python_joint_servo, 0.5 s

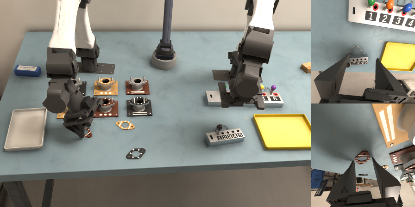R joints -1 16 112 45 62 -74, 404 -261 14, 12 47 -87, -97 26 0, 49. L joints 15 14 91 78 90 14, 331 218 112, -4 2 -100, 2 100 2, 75. Camera 1092 -63 793, -73 3 -68, -2 100 6
right.servo_j([-0.012, 0.277, 1.949, 0.782, 1.076, -1.285])
right.gripper.move(0.049)
left.servo_j([0.260, 0.249, 1.587, 1.353, 1.577, 0.240])
left.gripper.move(0.075)

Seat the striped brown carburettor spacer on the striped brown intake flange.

right.servo_j([-0.012, 0.284, 1.940, 0.784, 1.077, -1.285])
right.gripper.move(0.029)
